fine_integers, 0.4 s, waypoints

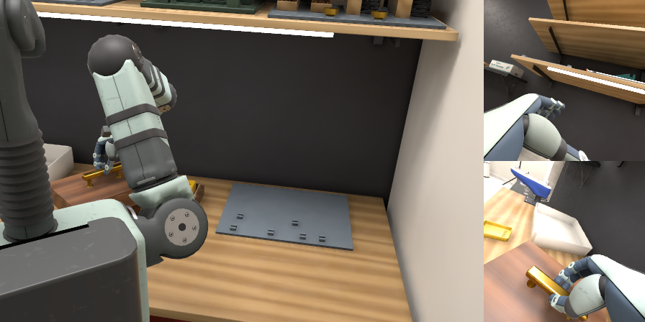R 502 -210 976, -7 29 -95, 98 22 -1, 13, tips 12 26 104, 20 52 105, 4 52 105, -8 36 47. L 541 141 1187, 17 -97 -14, -91 -10 -41, 81, tips 13 10 103, 18 -89 104, 3 -89 105, -11 -90 102. Base. Camera -529 33 1496, 76 -48 -43, -52 -86 4
50181,-20954,97595,-18104,-22540,-2689,1310,1209,2595,10396,2001,5167,10487,446,5163,10502,-831,3575,4724,54117,14092,118696,12262,-15802,15374,8060,1261,1027,10332,1775,-8898,10427,333,-8947,10526,-1057,-9013,10209,0,0,0

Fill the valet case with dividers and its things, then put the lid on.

52825,-28139,97923,-21526,-19727,-3210,0,1380,4178,9875,1886,4421,10235,431,4289,10121,-830,3584,4727,54107,14052,118696,12277,-15801,15358,8060,1260,1026,10333,1776,-8897,10428,333,-8946,10526,-1057,-9014,10208,-16,-11,2
